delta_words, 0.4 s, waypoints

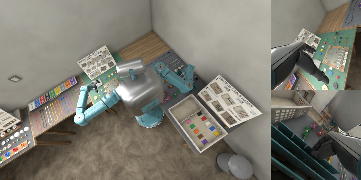R 279 1388 632, -2 100 -4, -84 -4 -54, 0, tips 15 40 124, 21 53 125, 4 53 125. L -614 1162 549, 0 100 0, -5 0 -100, 96, tips 15 12 123, 21 -106 124, 4 -106 125. Base. Camera 1450, -16 91 38, 98 17 0

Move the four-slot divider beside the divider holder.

R right 0 open 3t500497501i500503500m500504500 L right 0 B500500500
